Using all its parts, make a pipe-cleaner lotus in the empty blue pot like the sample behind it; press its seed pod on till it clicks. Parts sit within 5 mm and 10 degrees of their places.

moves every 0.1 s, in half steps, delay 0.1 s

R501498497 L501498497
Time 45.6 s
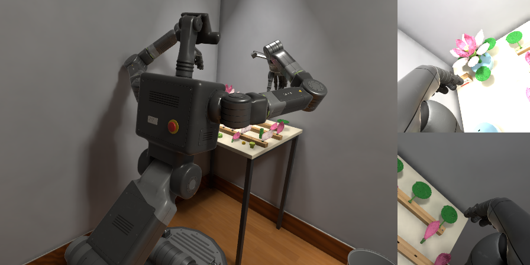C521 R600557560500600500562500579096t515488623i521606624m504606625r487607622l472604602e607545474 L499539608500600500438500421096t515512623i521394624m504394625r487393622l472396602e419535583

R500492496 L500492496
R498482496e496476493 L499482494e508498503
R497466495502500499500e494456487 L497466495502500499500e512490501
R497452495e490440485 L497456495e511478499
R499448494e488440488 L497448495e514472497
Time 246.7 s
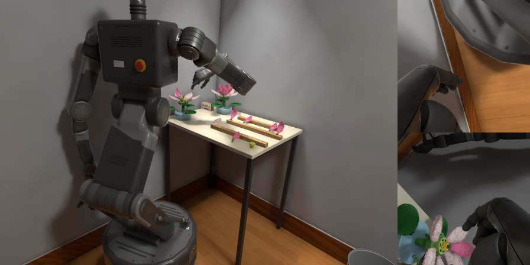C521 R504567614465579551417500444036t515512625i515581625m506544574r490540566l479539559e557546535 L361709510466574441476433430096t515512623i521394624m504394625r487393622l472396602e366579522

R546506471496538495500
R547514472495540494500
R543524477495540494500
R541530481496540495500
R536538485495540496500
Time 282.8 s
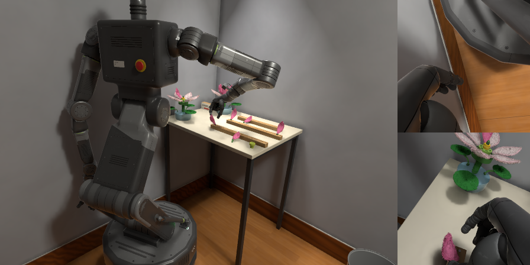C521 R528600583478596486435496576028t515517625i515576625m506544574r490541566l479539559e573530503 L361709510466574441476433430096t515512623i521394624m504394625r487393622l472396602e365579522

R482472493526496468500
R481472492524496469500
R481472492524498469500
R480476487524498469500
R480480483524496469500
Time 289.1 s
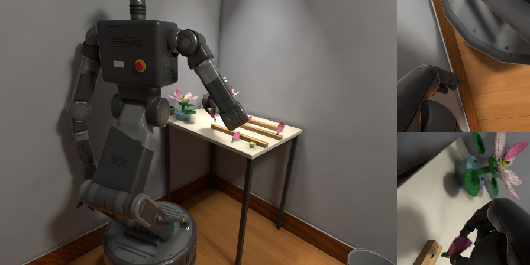C521 R523595583531591528427504568013t515528624i515568625m506544566r491540559l479540554e539570481 L361709510466574441476433430096t515512623i521394624m504394625r487393622l472396602e365579522

R475420556497468502500m500500497r500501498l500501498e536490601
R467418555497462502500e527488610
R458420554497460502500
R453428551498460501500m500501499r499501499l500501499
R449434549498460501500
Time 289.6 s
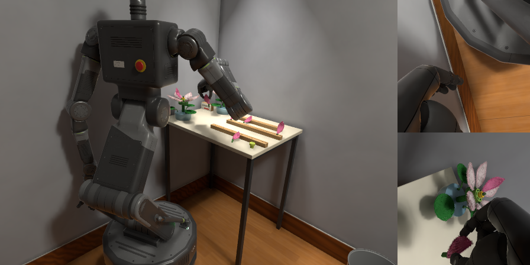C521 R514575596520592533410504543013t515528624i515568625m506544563r491541557l479541552e547567506 L361709510466574441476433430096t515512623i521394624m504394625r487393622l472396602e365579522

R445440547497460502500
R437446550497462502500
R427454553496462501500
R421472552497462500500
R416492551498464501500e450488583
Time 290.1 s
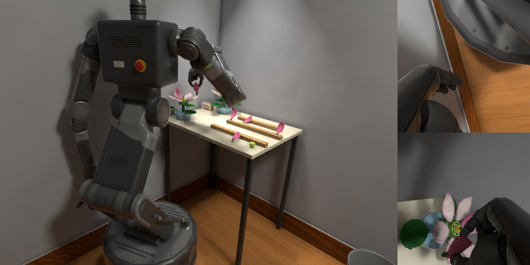C521 R498562608508593535401504510014t515528624i515568625m506545563r490542556l478542551e545560534 L361709510466574441476433430096t515512623i521394624m504394625r487393622l472396602e365579522

R421516545498470501500e446498561
R434536535498476501500
R458544524500486500500
R478544514
R494532505
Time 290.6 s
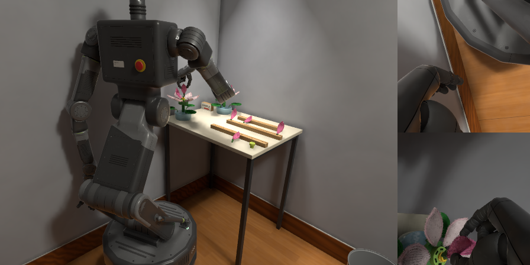C521 R481568617500594535401504489014t515528624i515568625m506545563r490542556l478542551e534559548 L361709510466574441475433430096t515512623i521394624m504394625r487393622l472396602e365579522

R500518500501500502500
hold
hold
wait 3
R504498502
hold
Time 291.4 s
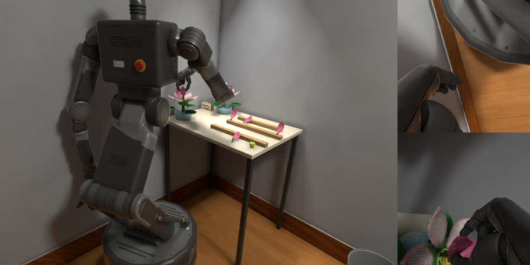C521 R481572617500593536401504489014t515528624i515568625m506545563r490542556l478542551e533561546 L361709510466574441475433430096t515512623i521394624m504394625r487393622l472396602e365579522

hold
hold
R504504505500506507500
R505508506501512514500
R504510505500512513500
R502506503
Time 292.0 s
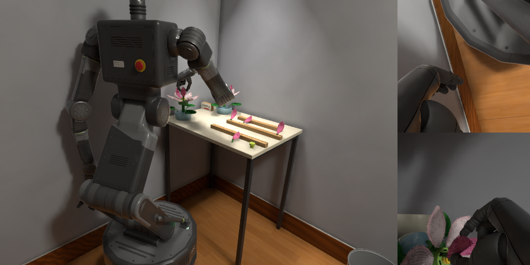C521 R481572618496593536400498494014t515528624i515568625m506545563r490542556l478542551e533562544 L361709510466574441475433430096t515512623i521394624m504394625r487393622l472396602e365579522

R501508502
R501508502
R503508500
hold
R501502502
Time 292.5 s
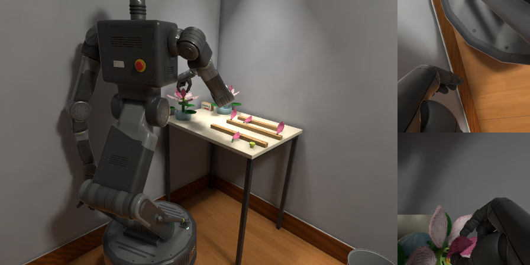C521 R481574618496593536400497495014t515528624i515568625m506545563r490542556l478542551e533564543 L361709510466574441475433430096t515512623i521394624m504394625r487393622l472396602e365579522

R500502503
R500504503
R501504502
hold
hold
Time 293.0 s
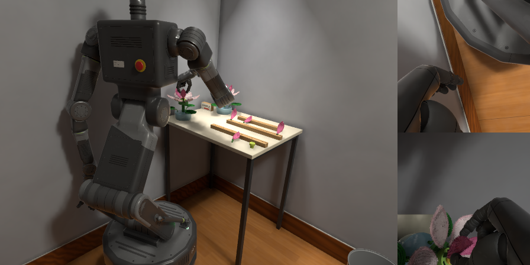C521 R481575618496593536400497495014t515528624i515568625m506545563r490542556l478542551e533564542 L361709510466574441475433430096t515512623i521394624m504394625r487393622l472396602e365579522

hold
R504504502501496502500
R504510502503494500500
R506512501503494500500
R504510499
R503506500
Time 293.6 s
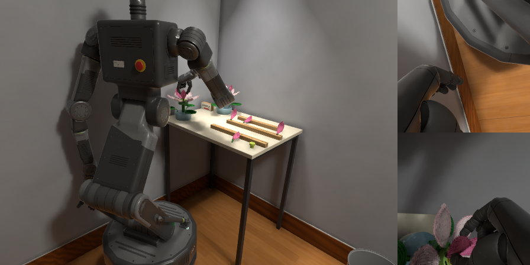C521 R482577618494593537400497492014t515528624i515568625m506545563r490542556l478542551e533564542 L361709510466574441475433430096t515512623i521394624m504394625r487393622l472396602e365579522

hold
hold
R502500503500498500500
Rt500510498i501490498r500501500
Rt500503499i500497499
Rt500499500i500501500r500499500
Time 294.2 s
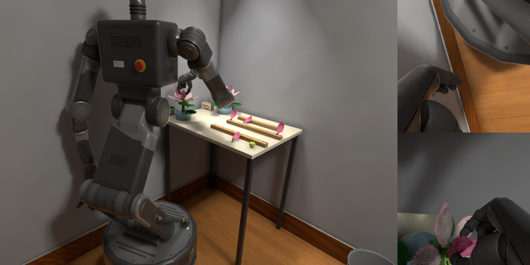C521 R482577618494593537400497491014t515528624i515568625m506545563r490542556l478542551e534564541 L361709510466574441475433430096t515512623i521394624m504394625r487393622l472396602e365579522

Rt500499500i500501500r500499500
Rt500498500i500502500
Rt500498500i500502500
Rt500494500i500505500m500500502r500500501l500499501
Rt500494500i500504500m500499506r500498503
Rm500498507r500499506l501498505
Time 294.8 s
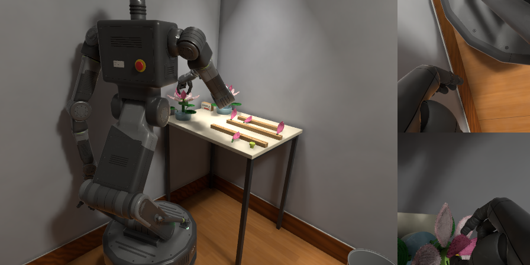C521 R482577618494593537400497491021t514523624i515574625m506545564r490541557l478541551e534564541 L361709510466574441475433430096t515512623i521394624m504394625r487393622l472396602e365579522

Rm500499508r500499504l501499503
R502498499m500500506r500500503l501499506
R502482493t501499500r500500502
R508464487m500500502r500500502l500499504
R523452480500502500500r500500502l500500502
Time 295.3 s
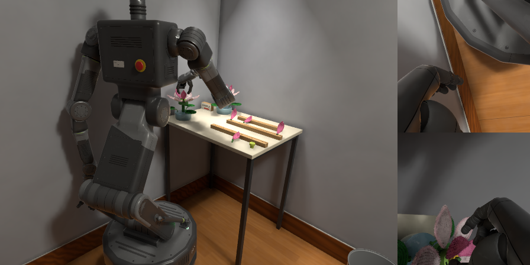C521 R482575617494593537400497491025t515519624i515575625m506544573r490540563l479539558e534564541 L361709510466574441476433430096t515512623i521394624m504394625r487393622l472396602e365579522

R538454477500504500500r500500502l500500501
R551464474500514500500r500500502
R555476473498526501500r500500502
R558486474497534500500e525508454
R558490477497538500500
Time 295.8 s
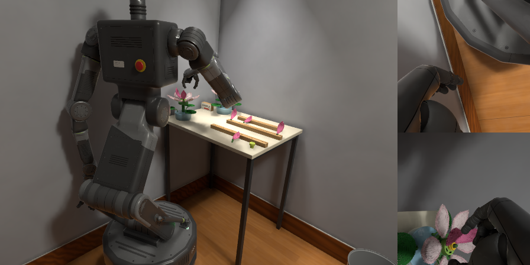C521 R492566610498593538400497504025t515519624i515575625m506543574r490540566l478539559e541562536 L361709510466574441476433430096t515512623i521394624m504394625r487393622l472396602e365579522

R557494479497538500500
R555496483497538500500
R558498491499540498500
R562498503499540498500
R566500521498540501500
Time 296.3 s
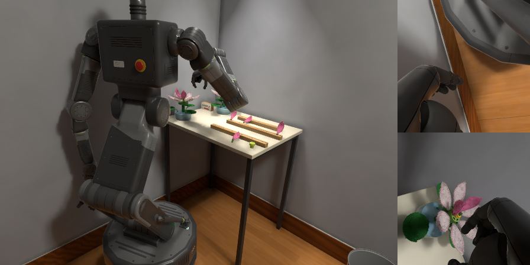C521 R508565605511593535407498537025t515519624i515575625m506543574r490540566l478539559e546563525 L361709510466574441476433430096t515512623i521394624m504394625r487393622l472396602e365579522

R570502533498540501500
R574502542498540501500
R578502544499540498500e501496512
R577502542499540498500
R576502541500540500500
